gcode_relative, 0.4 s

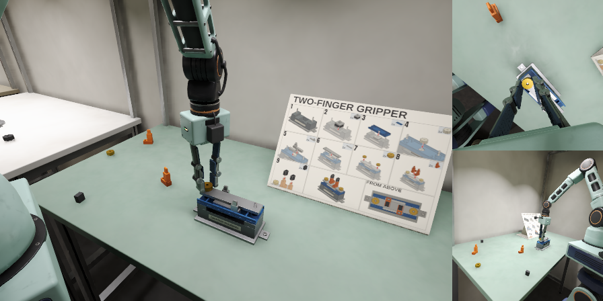R 425 49 109, 0 0 -100, 99 -13 0, 26. Base. Camera 123 -346 460, 60 65 -47, 74 -67 1

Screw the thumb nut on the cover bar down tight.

G91 G1 X-0.3 Y0.0 Z-1.1 A0.1 B0.0 C-44.7 S15.4
